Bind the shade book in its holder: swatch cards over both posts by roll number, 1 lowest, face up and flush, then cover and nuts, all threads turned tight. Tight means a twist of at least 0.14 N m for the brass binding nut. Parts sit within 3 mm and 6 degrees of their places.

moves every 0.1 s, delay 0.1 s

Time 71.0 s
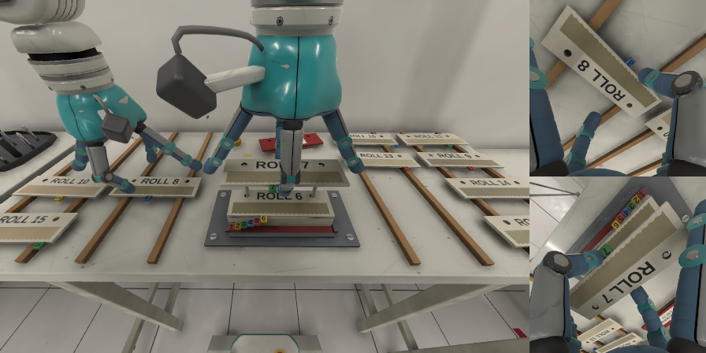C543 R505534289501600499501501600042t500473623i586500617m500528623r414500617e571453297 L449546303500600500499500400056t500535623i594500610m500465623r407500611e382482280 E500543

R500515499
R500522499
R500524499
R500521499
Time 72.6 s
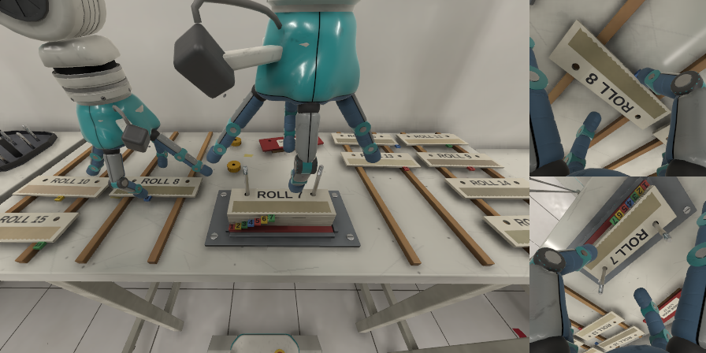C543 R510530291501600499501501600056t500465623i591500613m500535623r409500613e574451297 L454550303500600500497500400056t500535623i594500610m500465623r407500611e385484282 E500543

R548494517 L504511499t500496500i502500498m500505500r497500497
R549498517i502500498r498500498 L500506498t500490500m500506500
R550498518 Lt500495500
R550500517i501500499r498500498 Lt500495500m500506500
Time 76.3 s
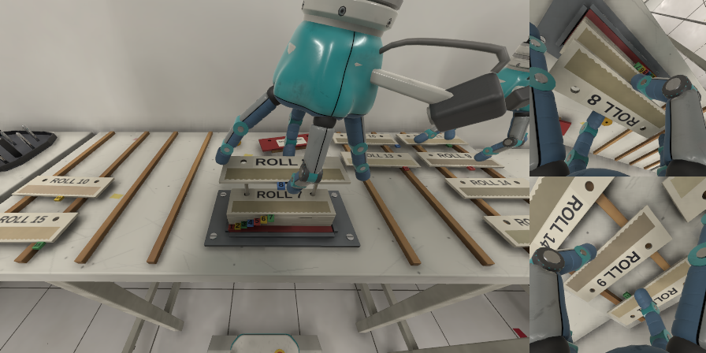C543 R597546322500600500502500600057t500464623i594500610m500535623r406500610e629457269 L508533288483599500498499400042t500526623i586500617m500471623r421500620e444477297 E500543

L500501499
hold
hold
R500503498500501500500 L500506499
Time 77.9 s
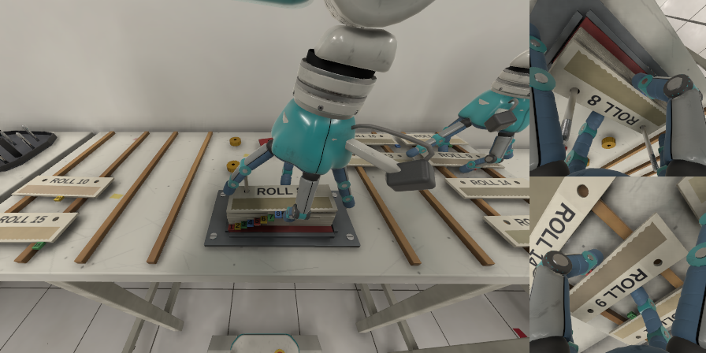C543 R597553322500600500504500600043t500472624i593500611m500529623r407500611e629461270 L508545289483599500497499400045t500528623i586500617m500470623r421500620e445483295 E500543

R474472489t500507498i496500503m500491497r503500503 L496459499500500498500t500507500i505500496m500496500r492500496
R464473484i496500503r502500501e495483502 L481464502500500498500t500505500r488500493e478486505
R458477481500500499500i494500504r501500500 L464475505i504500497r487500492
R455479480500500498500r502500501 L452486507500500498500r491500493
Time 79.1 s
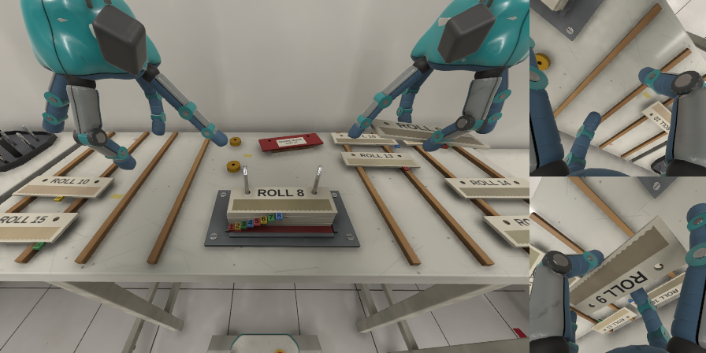C543 R548528301506600500504500600041t500473623i580500619m500528623r420500620e609446284 L460529296492600500497500400057t500535623i594500611m500465623r404500609e392473288 E500543

R452499478500500498500e450501521 L451516506
R452499479500500498500 L451517506500500499500
R452499480500499498500 L451518506500500498500
R453499480500499498500 L452517507
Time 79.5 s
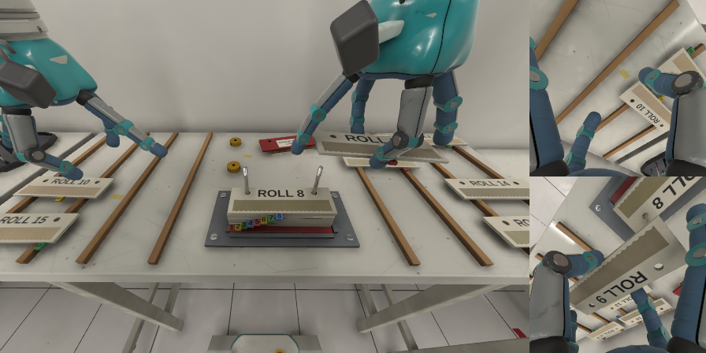C543 R529527293510600500503500600041t500473623i580500619m500528623r421500620e588446294 L441535299495600500497500400057t500535623i594500611m500465623r404500608e374473274 E500543

R455500480500500498500 L454517506501500498500
R461502483 L459515505
R467503486500500499500 L466512505500500499500
R479505490 L476508503500500499500
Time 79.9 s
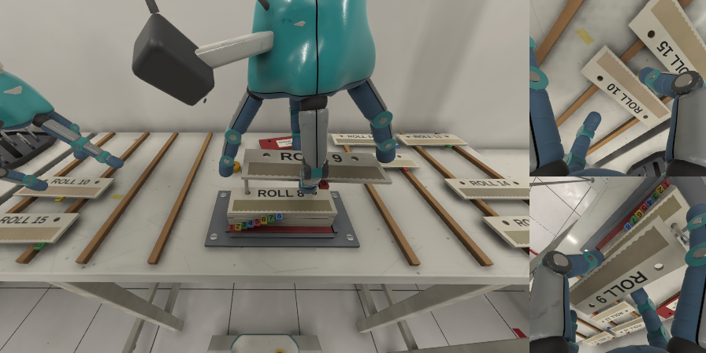C543 R509528285513599499502500600041t500473623i580500619m500528623r421500620e566449297 L421543302498600500497500400057t500535623i594500611m500465623r404500608e363472261 E500543

R488507494 L484504502500500499500
R495505497 L493501500
R499501499 L498499500
hold
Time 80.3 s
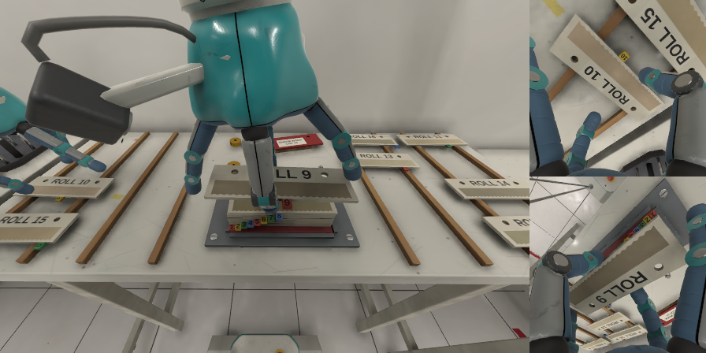C543 R501531282514599499502500600041t500473623i580500619m500528623r421500620e559451297 L411547303500600500497500400057t500535623i594500611m500465623r404500608e360471257 E500543

hold
R502499505500500499500
R503500512500500498500
R503501515500500498500
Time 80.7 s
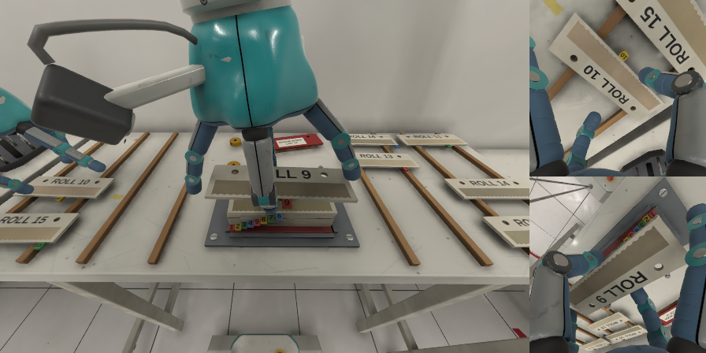C543 R501531282514599499502500600041t500473623i580500619m500528623r421500620e559451297 L411547304500600500497500400057t500535623i594500611m500465623r404500608e360471257 E500543

R503501515500500498500e501500500
R502502511e500501500
R501503505500499499500e499501500
R500503501
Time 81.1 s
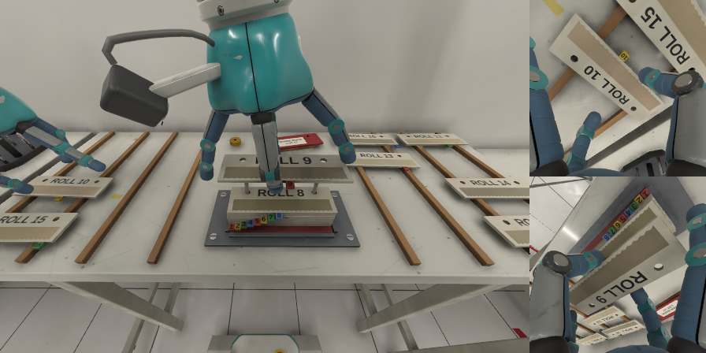C543 R502532289517599499502501600041t500473623i580500619m500528623r421500620e560451297 L411546304500600500497500400057t500535623i594500611m500465623r404500608e360471257 E500543

R500502500500500500500
R500502499 L500499499
R500502499
hold
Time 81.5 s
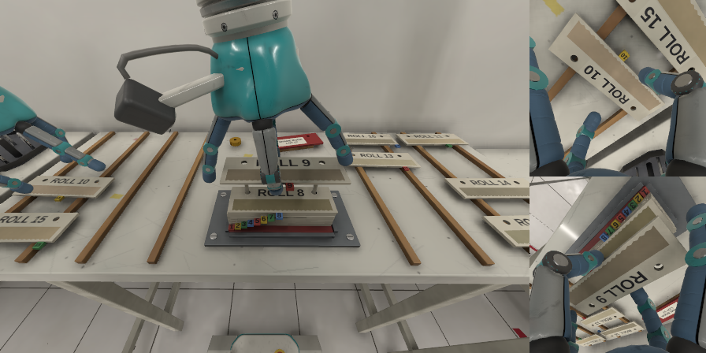C543 R502533289517599499502501600041t500473623i580500619m500528623r421500620e559452297 L411546304500600500497500400057t500535623i594500611m500465623r404500608e360471257 E500543

hold
hold
hold
R500499500499500500500
R500500500
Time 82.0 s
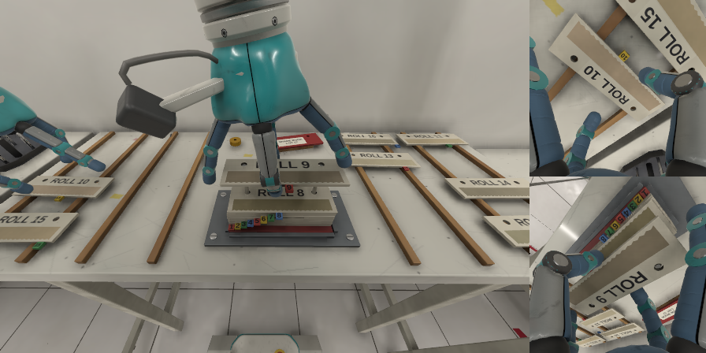C543 R502534289517599499502501600041t500473623i580500619m500528623r421500620e559453297 L411546303500600500497500400057t500535623i594500611m500465623r404500608e360471257 E500543

hold
hold
hold
R500505499501500500500 L500503499500501500500
R500511498 L500508499
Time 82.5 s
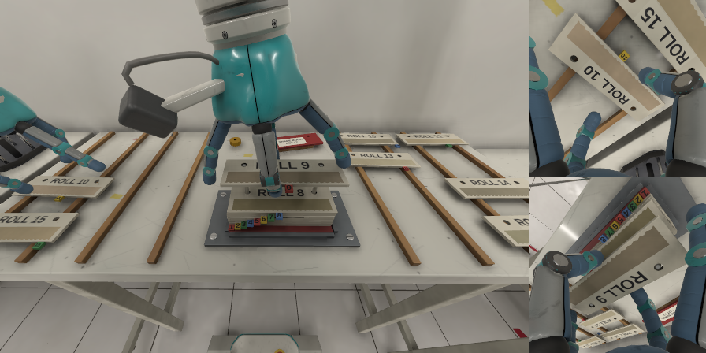C543 R502534290517598498502502600041t500473623i580500619m500528623r421500620e559453297 L411546303500600500497500400057t500535623i594500611m500465623r404500608e360471257 E500543

R500516498 L500512500500501500500
R500518499 L500514500501501500500
R500515500 L500512499
R500511499 L500508499t500495500i502500498m500505500
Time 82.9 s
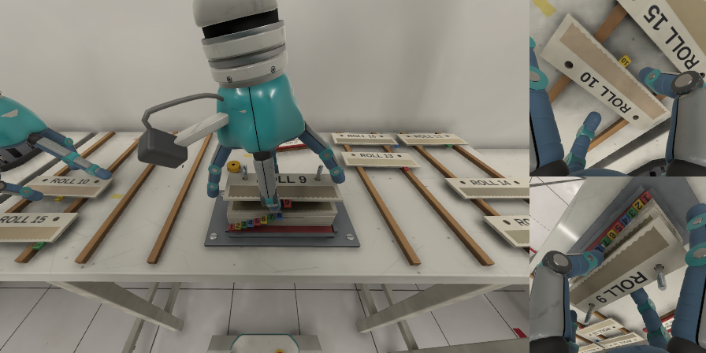C543 R502540289517598499502501600041t500473623i580500619m500528623r421500620e558457297 L411551304500600500496500400057t500535623i594500611m500465623r404500608e361474257 E500543

R500505499 L500504498t500489500m500506500
R500501499t500505498m500494498 Lt500495500
Rt500502500m500498500 Lt500494500m500506500
R500497500t500499500m500501500 L500497499t500498499m500502499
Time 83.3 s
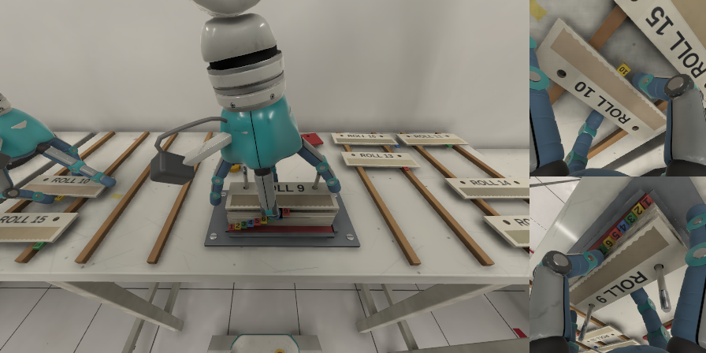C543 R502544289517598499502501600042t500473623i580500619m500528623r421500620e557459297 L411554303500600501495501400045t500528623i593500611m500469623r404500608e361475257 E500543

R500489500t500498500m500502500 L500490499t500495498i502500498m500506498r502500502
R501479499500500501500t500496500m500503500 L503482499t500493498i499500501m500509497r505500504
R503467500501500502500t500496500m500504500 L516475496t500494498i497500502r505500504
R509459504501500502500t500505500i516500489m500495500r483500489 L531471493i496500503m500509497r505500504
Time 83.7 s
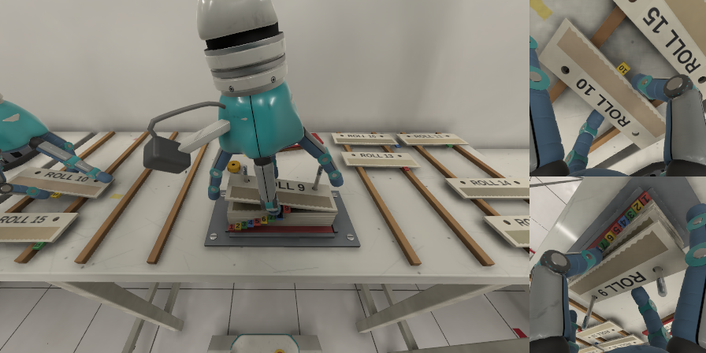C543 R502542289517599499502501600046t500471623i580500619m500530623r421500620e558457297 L411552303500600501495501400043t500527623i593500612m500471623r404500609e361473257 E500543

R525467512500500502500t500512500m500488500 L542474490500500499500r505500504
R541482520t500504499i511500492m500494499r488500492 L547477489i495500504r505500504
R550493524500499502500t500503500i505500496m500498500r495500496 L550479489499500498500i495500503r506500504
R551498525500499502500t500502499m500498499e552495492 L550479489i497500502r506500504e524502531
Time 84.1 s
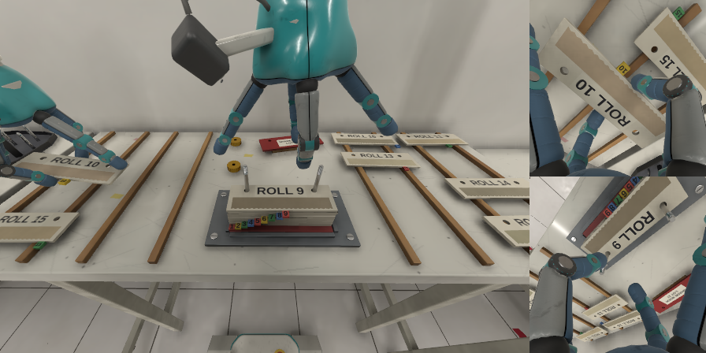C543 R513527295514599499502500600034t500477623i594500610m500524623r405500610e573448297 L428540299500600501495501400042t500526623i588500615m500471623r411500615e365473265 E500543

R550501524500500502500t500506498i499500501m500493498r500500499 L550479488500499498500
R550502524500500502500t500503500i500500499m500497500r499500499 L550479488500499498500i498500501r504500502
R550506524t500501500i500500499m500498500r500500499 L551482488
R549509524500499502500t500504499i497500502m500494498r503500503 L551485488500499498500
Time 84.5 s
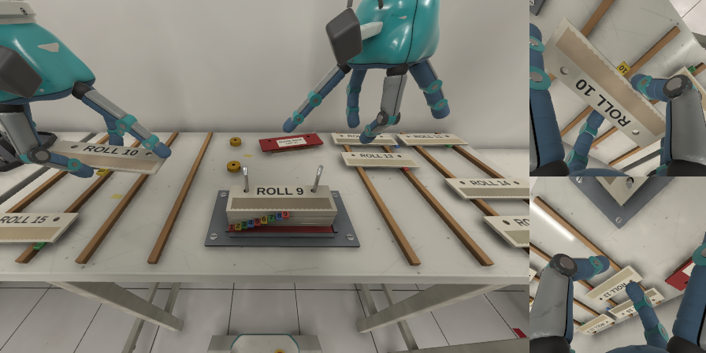C543 R532528304510599499501500600027t500480622i595500609m500521622r405500610e595448292 L447533295503600501496501400042t500526623i585500617m500471623r417500618e377474278 E500543

R549512524t500500501i501500499m500499500r499500500 L551490487500499497500t500494498i497500501r502500501
R548513524500500502500t500503499i501500500m500496498r501500501 L552494487
R548513523500500502500t500499501i502500499m500501501r499500499e527508484 L553497488500500498500i497500501
R548513524501500502500t500498501m500502502r498500498e523507485 L553499488500499498500
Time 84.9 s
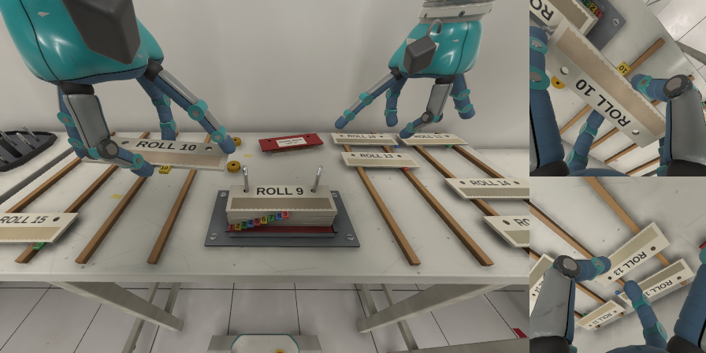C543 R556533316507600499500501600022t500482622i595500609m500518621r405500610e611452285 L472527289506600500497500400042t500526623i581500619m500471623r420500620e397477291 E500543

R548512524501500502500t500498501e519508487 L552499487500499498500
R548513523500499502500e516510489 L550499487500500498500
R548513523500499502500r497500497 L544502489500500498500
R546512523 L536504491
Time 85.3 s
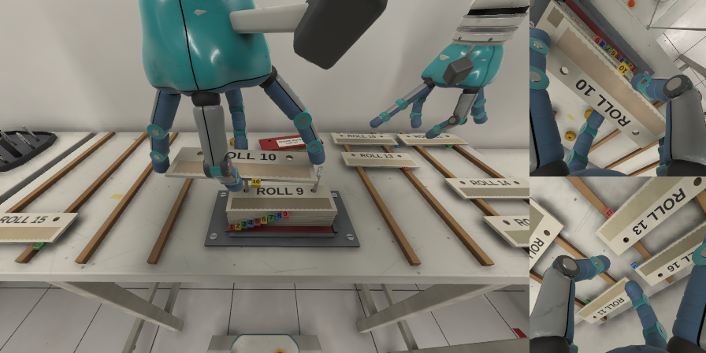C543 R578540327504600499500501600026t500481623i596500609m500520623r406500610e619456279 L495528284508600500498500400042t500526623i579500620m500471623r420500620e420479297 E500543

R541511521501500501500 L524506494
R535509517501500502500r498500498 L514506496500500499500
R526506512 L506504498
R516503508500499501500
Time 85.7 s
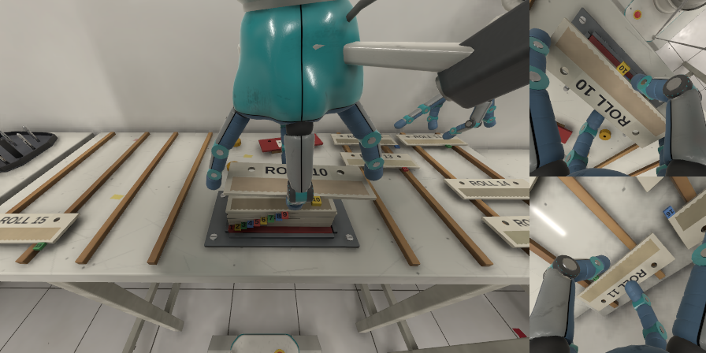C543 R596546336501600500500500600026t500481623i596500609m500520623r406500610e623461276 L507531281509600500498500400042t500526623i579500620m500471623r420500620e431481297 E500543

R507500504 L500499499
R502499500
hold
Rr498500498
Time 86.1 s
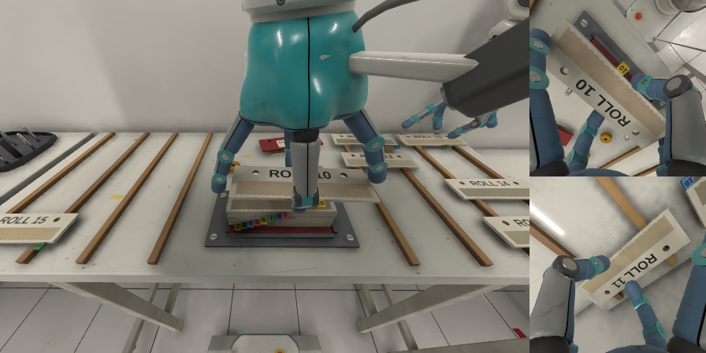C543 R600547338500600500499500600026t500481623i596500609m500520623r406500611e623463277 L507531281509600500498500400042t500526623i579500620m500471623r420500620e431481297 E500543

L499499500
L496499505
Rr498500498 L494499510500500499500
L492500514499499498500
L492501514
